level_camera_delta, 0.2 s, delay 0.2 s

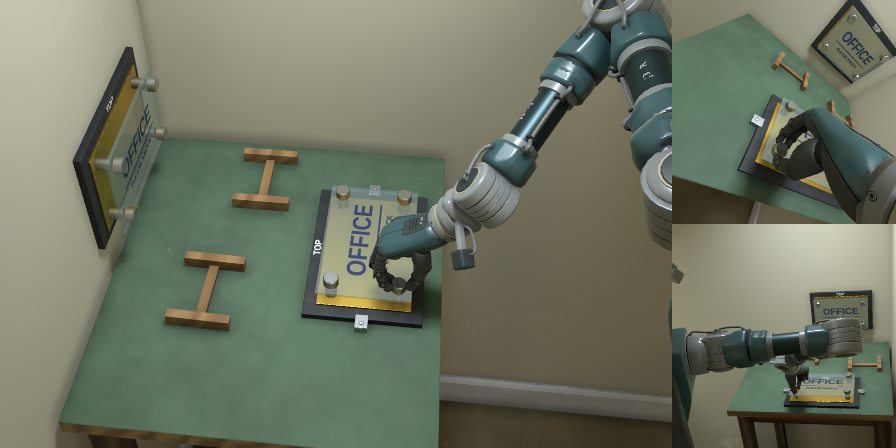R 111 1011 819, 0 100 -1, -98 0 19, 16, tips 15 31 124, 23 63 125, 6 62 125, -10 43 56, -22 41 51. Base. Camera 1919, 1 73 68, 100 -1 0

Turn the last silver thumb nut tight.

R499499500500612499485t503518494i499491498m500491496r500500500l501499501 B500500500
